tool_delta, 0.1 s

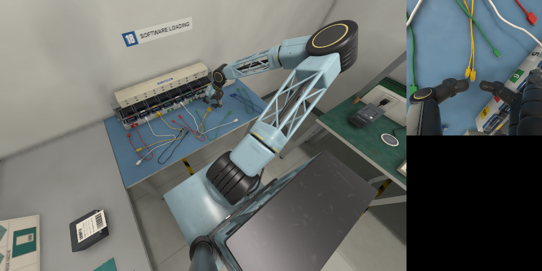R 46 766 745, -21 97 11, -88 -24 41, 20, tips 0 -23 158, 30 119 162, 0 21 160, -30 121 160. Base. Camera 1630, 0 85 53, 100 0 0

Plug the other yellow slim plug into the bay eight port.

R501501500500500500501t500499500i500503497m500500500r500505497 B500500500
